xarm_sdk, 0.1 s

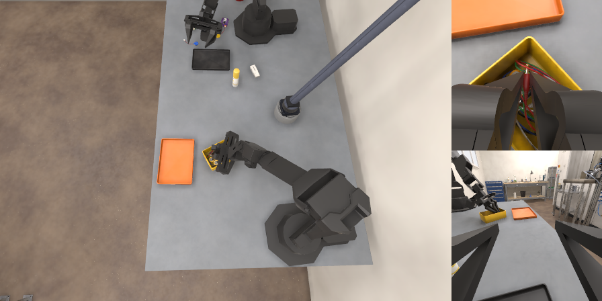R 340 -262 144, 34 94 -6, 94 -34 4, 66. L 318 163 28, 49 -19 -85, -36 -93 0, 6. Camera 316 414 847, -5 -31 -95, -99 11 2
right.set_servo_cartesian([340.3, -262.3, 144.3, 147.4, -85.9, 102.8])
right.set_gripper_position(850)
left.set_servo_cartesian([317.5, 162.6, 28.1, -179.9, -31.9, -21.3])
left.set_gripper_position(82)

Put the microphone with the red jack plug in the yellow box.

right.set_servo_cartesian([340.3, -262.4, 144.3, 148.1, -85.7, 102.1])
left.set_servo_cartesian([317.1, 162.7, 27.7, -179.8, -31.8, -21.4])
left.set_gripper_position(275)
